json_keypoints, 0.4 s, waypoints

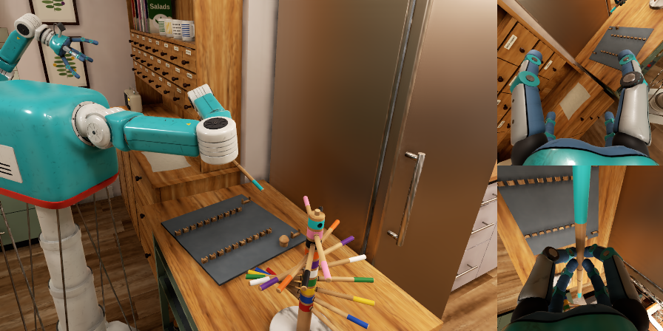R 335 -466 1190, 30 -23 -92, 12 -95 28, 13, tips 0 -13 123, 14 0 123, 0 13 122, -13 0 123. L 360 146 1455, 43 -72 -55, -80 -59 14, 126, tips 0 73 123, 73 0 123, 0 -73 123, -73 0 123. Base. Camera -629 -966 1628, 84 36 -41, 40 -91 2
{"right": {"points": [298.5, -437.8, 1301.0, 332.9, -449.9, 1185.5, 337.0, -481.3, 1194.8], "thumb": [0.0, -13.2, 122.7], "index": [13.5, 0.0, 122.5], "middle": [0.0, 13.2, 122.5], "ring": [-13.2, 0.0, 122.8]}, "left": {"points": [307.8, 232.2, 1520.4, 301.5, 103.1, 1465.3, 417.8, 189.1, 1444.5], "thumb": [0.0, 72.7, 123.1], "index": [72.8, 0.0, 123.1], "middle": [0.0, -72.8, 123.1], "ring": [-72.8, 0.0, 123.1]}, "base": [0.0, 0.0, 0.000]}

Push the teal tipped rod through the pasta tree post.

{"right": {"points": [267.3, -505.4, 1336.8, 301.8, -532.7, 1224.7, 301.5, -551.7, 1231.1], "thumb": [0.0, 4.2, 113.0], "index": [-11.2, 0.0, 106.8], "middle": [0.0, -10.8, 106.5], "ring": [10.8, 0.0, 105.9]}, "left": {"points": [307.9, 231.7, 1520.5, 301.7, 102.7, 1465.3, 418.0, 188.7, 1444.6]}, "base": [0.3, 0.0, 0.000]}
